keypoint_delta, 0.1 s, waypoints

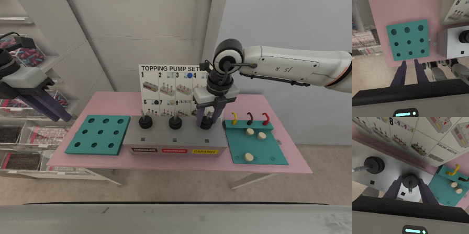R 123 389 280, 1 100 0, 97 -1 24, 55. L -384 309 240, 0 100 0, 100 0 -3, 28. Base. Head 0 52. Camera 515, 0 79 61, 100 0 0

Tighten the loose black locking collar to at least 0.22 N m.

R500499501510501532489501466 L501500500500499500500499500 B499500500 E504499
